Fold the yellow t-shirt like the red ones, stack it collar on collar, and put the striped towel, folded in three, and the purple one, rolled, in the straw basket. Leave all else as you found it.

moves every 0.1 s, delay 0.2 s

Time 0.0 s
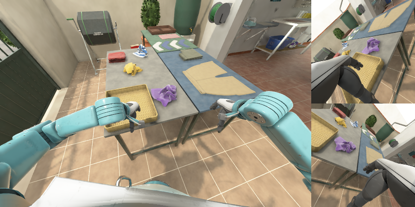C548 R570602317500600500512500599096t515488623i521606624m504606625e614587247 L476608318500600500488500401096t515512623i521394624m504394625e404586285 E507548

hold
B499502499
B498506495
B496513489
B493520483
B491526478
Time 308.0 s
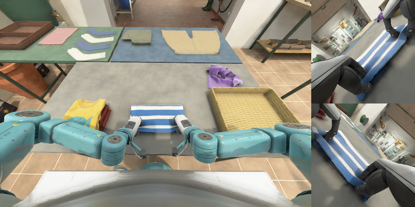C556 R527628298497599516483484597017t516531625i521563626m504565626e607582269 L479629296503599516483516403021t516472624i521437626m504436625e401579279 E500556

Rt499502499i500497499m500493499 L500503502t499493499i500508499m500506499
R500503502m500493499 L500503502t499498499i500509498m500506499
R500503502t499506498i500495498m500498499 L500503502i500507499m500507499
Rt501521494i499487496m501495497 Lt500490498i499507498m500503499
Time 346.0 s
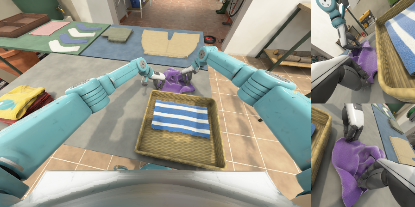C556 R552625371520595477437531572000t514546624i522550625m505546625e579559299 L507629367506600503407507464000t515464625i522450626m505451626e448566299 E500556

Rt506538479i495473485m501488493
hold
hold
hold
Li497526486
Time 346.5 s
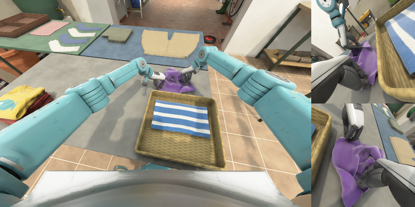C556 R552625371520595477437531572000t513547624i522549625m504546625e579559299 L507629367506600503407507464000t516463625i521450626m503451626e448566299 E500556

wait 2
Lt502462479
R501500500499499500500t507537479i495474485m502489493
R503497498499496499500t504521490i498488494m500501498
R504495496498494499500t502489501i501514502m499522502
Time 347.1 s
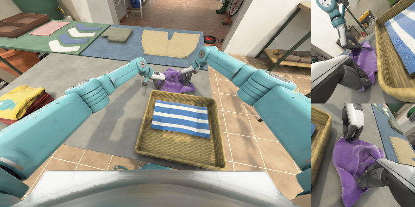C556 R552625371520595477437531572000t513547624i522549625m504546625e579559299 L507629367506600503407507464000t518462625i521451625m504453625e448566299 E500556

R504495497497493500500t502466501i499536501m498537502
R503497499497493500500t501461502i497536501m500532502
R502497500497493499500t501467500m502517499
R502498500497493499500t500482499i498511499m502510499
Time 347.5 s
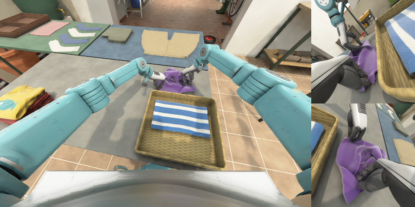C556 R554623370522594475432533565021t515533625i524568627m502571627e578558300 L507629367506600502407507464000t518461624i521451625m504454625e448566299 E500556

R503498501497492499500i499504499m501506499
R503498501497493500500
R501498499498495500500
R500500498499497499500
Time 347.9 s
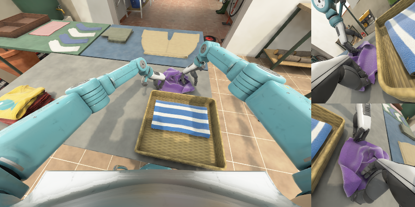C556 R555622370526593474425537555063t515508625i521586625m504586626e567554303 L507629367506600502407507464000t518461624i521451625m504454625e448566299 E500556

R502500499499498499500
hold
hold
hold
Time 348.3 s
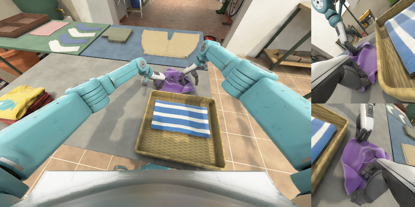C556 R555622369528592474423538552064t515507625i521586625m504587626e565554303 L507629367506600502407507464000t518461624i521451625m504454625e448566299 E500556

hold
hold
R500501500500501500500e510502499
R501501500501503500500e520505497
R501502500501505500500e524507494
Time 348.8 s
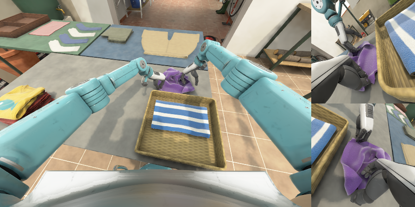C556 R555622369528592474423538552064t515507625i521586625m504587626e564553303 L507629367506600502407507464000t518461624i521451625m504454625e448566299 E500556

R501503500502507501500
R501505499503510501500
R501504498503511501500
R501504498503512501500
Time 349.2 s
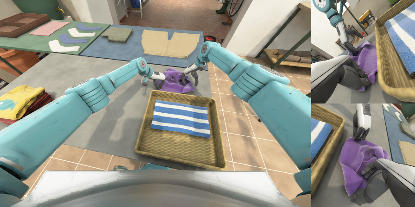C556 R556623369525593474428536559064t515507625i521586625m504587626e573556302 L507629367506600502407507464000t518461624i521451625m504454625e448566299 E500556

R501504498503512501500
R502503497503512500500
R502503495502511499500e516499494
R502502493500510499500
